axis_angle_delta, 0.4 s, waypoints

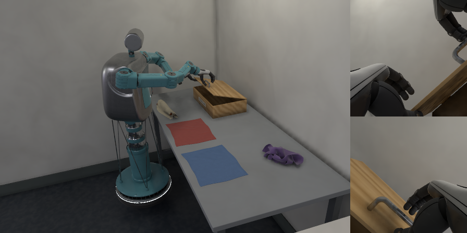R 570 219 204, 28 12 -95, 88 37 30, 38, tips 15 21 124, 21 74 125, 5 74 126. L 485 379 193, 73 31 -61, -56 -24 -79, 33, tips 15 -22 124, 21 -71 125, 4 -71 125. Base. Camera 629 -1866 963, -14 88 -44, 99 12 -8

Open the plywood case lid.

right position: -0.4 -0.3 1.3; rotation: 0.23 -0.96 -0.16 0.1; gripper: 4.2; thumb: 0.0 -0.4 0.0; index: 0.0 0.1 0.0; middle: 0.0 -0.1 0.0
left position: 0.0 0.0 0.1; gripper: 1.5; thumb: 0.0 -0.8 -0.1; index: 0.0 0.0 0.0; middle: 0.0 -0.1 0.0
base: 0.0 0.0 0.0
